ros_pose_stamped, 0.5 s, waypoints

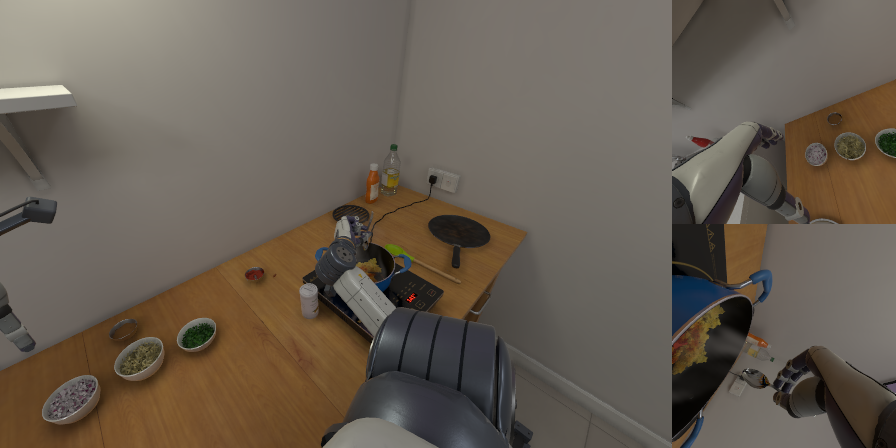R 310 -696 1045, -42 -88 -22, 89 -44 6, 2, tips 15 39 125, 24 55 125, 6 55 126, -11 43 57, -22 41 52. L 619 -83 1167, 0 0 -100, -100 0 0, 96, tips 15 12 123, 21 -106 124, 4 -106 125, -13 -107 122, -28 -104 102. Base. Head -63 33. Camera 91 -79 1499, 38 -75 -55, -89 -46 0
right_pose: {position: {x: 0.3102, y: -0.6959, z: 1.0454}, orientation: {x: 0.674, y: 0.397, z: -0.518, w: 0.346}}
right_gripper: {position: 0.0016}
right_thumb: {thumb_x: 0.0148, thumb_y: 0.0386, thumb_z: 0.1247}
right_index: {index_x: 0.0238, index_y: 0.0554, index_z: 0.1252}
right_middle: {middle_x: 0.0061, middle_y: 0.0551, middle_z: 0.1256}
right_ring: {ring_x: -0.0105, ring_y: 0.0428, ring_z: 0.0570}
right_little: {little_x: -0.0219, little_y: 0.0412, little_z: 0.0519}
left_pose: {position: {x: 0.6188, y: -0.0834, z: 1.1667}, orientation: {x: 0.708, y: -0.707, z: 0.000, w: 0.000}}
left_gripper: {position: 0.0960}
left_thumb: {thumb_x: 0.0151, thumb_y: 0.0120, thumb_z: 0.1231}
left_index: {index_x: 0.0211, index_y: -0.1057, index_z: 0.1242}
left_middle: {middle_x: 0.0040, middle_y: -0.1062, middle_z: 0.1253}
left_ring: {ring_x: -0.0125, ring_y: -0.1069, ring_z: 0.1216}
left_little: {little_x: -0.0281, little_y: -0.1044, little_z: 0.1022}
base: {forward: 0.0000, left: 0.0000, turn_left: 0.000}
head: {pan: -1.098, tilt: 0.577}

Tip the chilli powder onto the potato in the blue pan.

right_pose: {position: {x: 0.3383, y: -0.6898, z: 1.0496}, orientation: {x: 0.680, y: 0.417, z: -0.497, w: 0.343}}
right_gripper: {position: 0.0000}
right_thumb: {thumb_x: 0.0148, thumb_y: 0.0483, thumb_z: 0.1216}
right_index: {index_x: 0.0231, index_y: 0.0517, index_z: 0.1237}
right_middle: {middle_x: 0.0055, middle_y: 0.0496, middle_z: 0.1227}
right_ring: {ring_x: -0.0107, ring_y: 0.0430, ring_z: 0.0568}
right_little: {little_x: -0.0214, little_y: 0.0408, little_z: 0.0522}
base: {forward: 0.0001, left: 0.0000, turn_left: 0.000}
